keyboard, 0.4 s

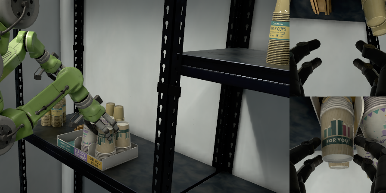R -118 419 1105, 42 80 43, -71 0 70, 55, tips 18 -36 146, 18 35 147, -18 35 146, -18 -35 146. L -331 310 1419, 47 70 55, -76 0 65, 59, tips 18 38 147, 18 -37 147, -18 -38 147, -18 38 147. Base. Camera 1215, 1 25 97, 100 -5 0

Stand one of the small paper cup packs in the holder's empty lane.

R> r26 w2
